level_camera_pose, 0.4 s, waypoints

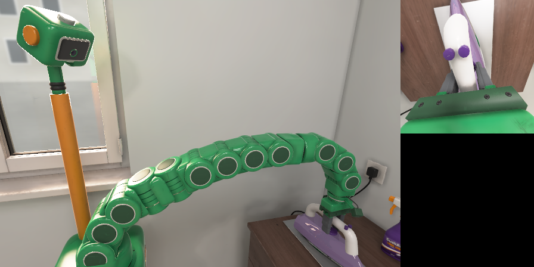R 491 575 666, 0 100 -1, -96 0 -28, 40. Camera 674, 0 29 96, 100 0 0
R623644417500600499404500472040

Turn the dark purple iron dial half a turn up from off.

R623644417500600499400500491055
